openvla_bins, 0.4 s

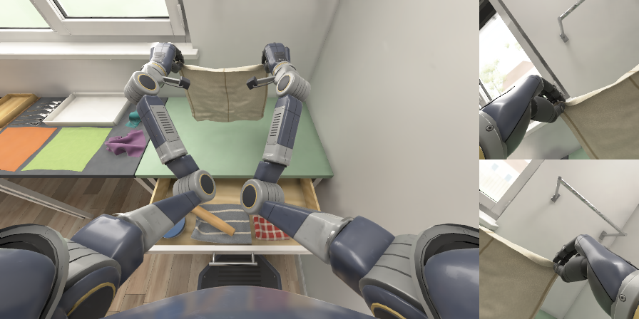R 95 -350 587, -10 -27 96, -8 -96 -28, 0, tips 15 45 122, 21 57 126, 4 56 125, -12 49 121, -28 53 109. L -218 -350 586, 8 -28 96, -7 96 29, 0, tips 16 -45 122, 22 -57 126, 4 -55 124, -12 -56 121, -27 -53 110. Base. Head 0 54. Camera 1426, 0 -58 -81

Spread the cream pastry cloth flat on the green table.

129 132 142 128 127 127 0 128 128 128 128 128 128 128 128 128 128 128 128 128 128 128 128 132 141 126 130 131 0 128 128 128 128 128 128 128 128 128 128 128 128 128 128 128 128 128 128 128 128
